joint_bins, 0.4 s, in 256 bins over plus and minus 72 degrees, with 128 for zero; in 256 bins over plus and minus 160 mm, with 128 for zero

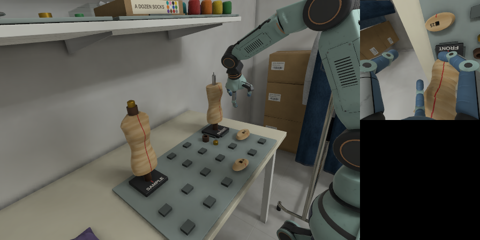R joints 5 6 101 -33 52 -37, 473 -152 241, 18 -46 -87, 66 71 -24, 85, tips 0 -56 147, 42 24 147, -41 24 147. Torso joints 156. Base. Camera -63 650 569, 72 -55 -41, -64 -76 -10

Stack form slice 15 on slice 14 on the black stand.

119 134 145 86 125 141 128 128 130 127 122 124 127 131 126 127 128 128 128 128
